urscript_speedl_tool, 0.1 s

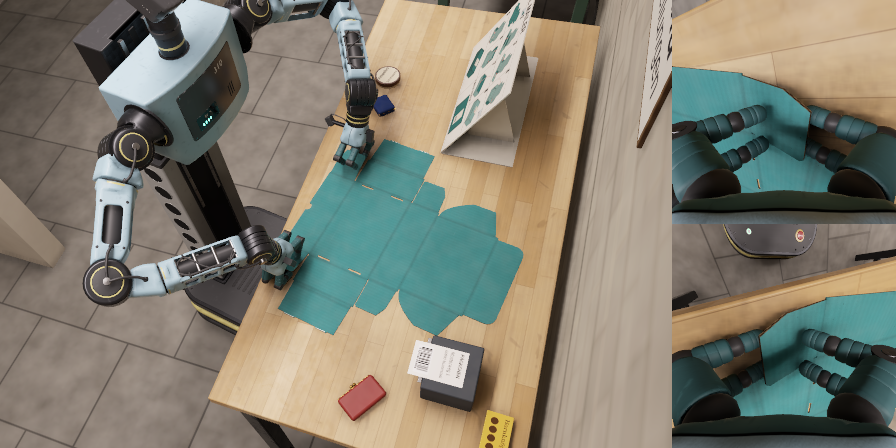R -251 1316 737, 16 94 30, 45 -34 82, 30, tips 19 -23 109, 19 23 109, -19 23 109, -19 -23 109. L -89 1316 1033, -17 94 -30, 45 34 83, 30, tips 19 23 109, 19 -23 109, -19 -23 109, -19 23 109. Base. Camera 2119, -9 84 54, 99 10 0

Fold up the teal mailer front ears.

speedl(in_tool([0.005, 0.141, -0.072, 0.00, 0.00, 0.00]), a=5) # right
rq_move(187) # right
set_thumb([0.000, 0.000, 0.000]) # right
set_index([0.000, 0.000, 0.000]) # right
set_middle([0.000, 0.000, 0.000]) # right
set_ring([0.000, 0.000, 0.000]) # right
speedl(in_tool([0.008, -0.142, -0.066, 0.00, 0.00, 0.00]), a=5) # left
rq_move(185) # left
set_thumb([0.000, 0.000, 0.000]) # left
set_index([0.000, 0.000, 0.000]) # left
set_middle([0.000, 0.000, 0.000]) # left
set_ring([0.000, 0.000, 0.000]) # left
set_base([0.000, 0.000, 0.00])
